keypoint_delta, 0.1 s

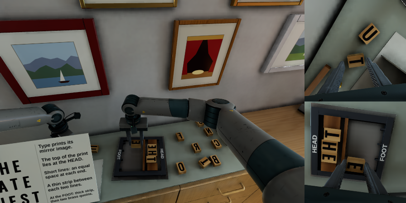R -83 642 460, 0 100 0, -100 0 -1, 49. L -406 662 423, 0 100 0, 81 0 -59, 61. Base. Camera 720, 0 62 78, 100 -1 0

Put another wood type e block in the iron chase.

R497506499490500502506499500 L501500500500500501499499500 B500500500
